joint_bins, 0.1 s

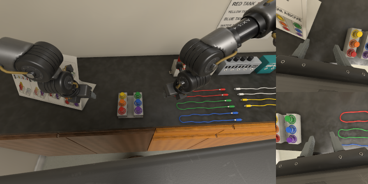R joints 106 27 -121 141 -67 -28 9, 423 -200 147, 34 6 -94, 17 -99 0, 44. L joints 104 30 -118 133 -67 -25 1, 457 201 147, 34 -5 -94, -15 -99 0, 70. Torso joints 914. Base. Head -7 56. Camera 121 -8 643, 55 -7 -83, -12 -99 0

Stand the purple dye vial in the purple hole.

done
